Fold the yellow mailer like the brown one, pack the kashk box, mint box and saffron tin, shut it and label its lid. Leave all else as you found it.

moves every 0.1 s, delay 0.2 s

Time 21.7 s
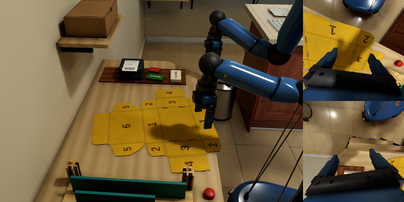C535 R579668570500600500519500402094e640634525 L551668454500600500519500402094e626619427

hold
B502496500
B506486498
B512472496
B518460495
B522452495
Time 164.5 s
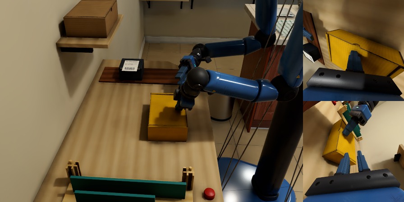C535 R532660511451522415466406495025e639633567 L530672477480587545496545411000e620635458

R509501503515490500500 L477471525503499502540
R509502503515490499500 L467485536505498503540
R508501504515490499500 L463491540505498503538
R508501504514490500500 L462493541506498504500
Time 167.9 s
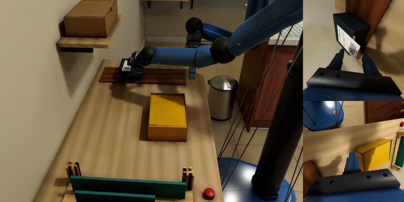C535 R548662520498588453497453412000e622635567 L474668556457562566495571430056e569610485

hold
L500499501
L500499500500500500495
hold
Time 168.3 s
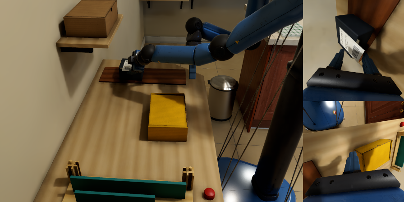C535 R548662520498588453497453412000e622635567 L475668559457562565495571429056e568609487

L500500500
hold
hold
L500499500500500500495
hold
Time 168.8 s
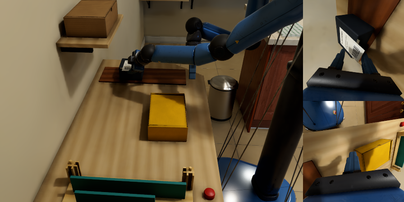C535 R548662520498588453497453412000e622635567 L474668559457562565495571429051e568609487

L500500500500500500495
hold
L500499501500500500495
hold
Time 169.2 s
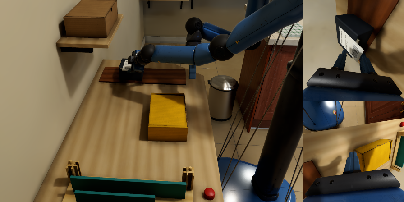C535 R548662520498588453497453412000e622635567 L474668559457563565495571429041e568609487

L500500503500500500495
hold
L500500504501500500495
hold
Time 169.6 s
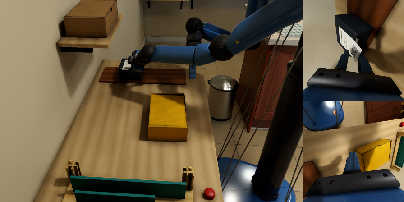C535 R548662519498588453497453412000e622635567 L474668558457563565495570429032e568609486

L500500503500500500495
hold
L501500499500500500495
hold
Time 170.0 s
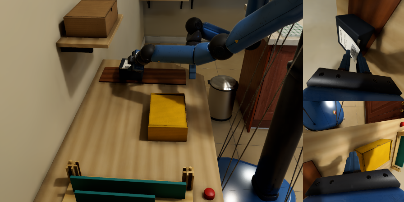C535 R548662520498588453497453412000e622635567 L474668560458563566495571429022e568608487

L501499499500500500495
hold
L500500500500500500497
hold
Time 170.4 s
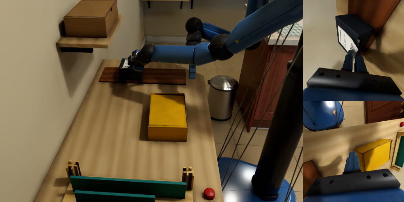C535 R548662520498588453497453412000e622635567 L474668559458563565495571429012e568609487

L500500500500500500497
hold
hold
L500502499
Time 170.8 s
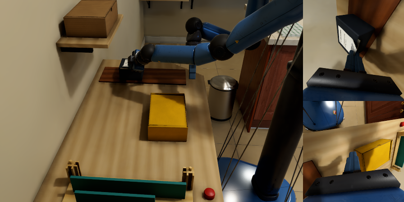C535 R548662520498588453497453412000e622635567 L474667560458562566495571430004e568609487

L500494501499500500497
L500484504
L500479505
L501472508
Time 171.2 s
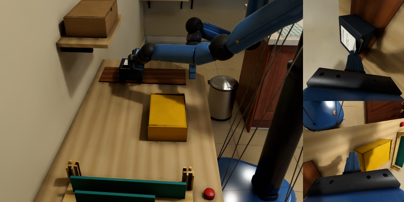C535 R548662520498588453497453412000e622635567 L475665561458562566495572430000e569609487

L502468508
L504466506
L517470502
L529477498
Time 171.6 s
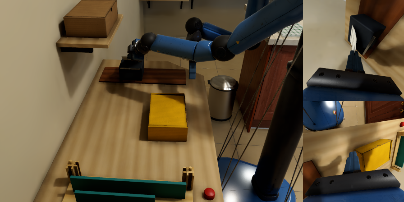C535 R548662519499588453497453412000e622635567 L475654563457562566495571430000e570610488

L523487497
hold
hold
hold
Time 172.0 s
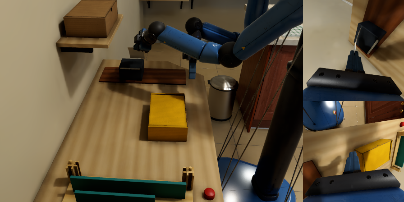C535 R548662520499588453497453412000e622635567 L483643563457563565495571429000e577616486

L499500500
hold
L506500489501500500500
L514500468502500500500
